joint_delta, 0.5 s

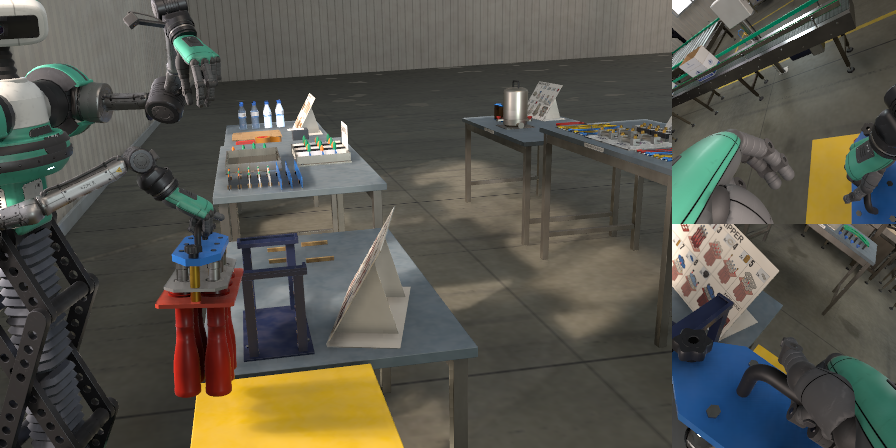R joints 36 44 -34 106 53 -74 19, 503 -173 372, -9 10 -99, 93 36 -5, 0, tips 54 100 78, 22 42 68, 5 43 58, -12 40 55, -25 36 66. L joints 84 3 -43 80 56 -99 18, 498 -75 663, 0 0 -100, -75 66 0, 46, tips 15 -16 124, 24 -77 125, 6 -78 125, -10 -40 66, -22 -40 59. Torso joints 441. Base. Camera 1030 -1479 799, -17 95 -28, 99 16 -5

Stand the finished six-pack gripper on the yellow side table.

R511505504526493481514500i500503494m500504497r499503496l498501496 L500500500499500500500500t500500500i499500500m500499500r500500499l500500500 B574462500
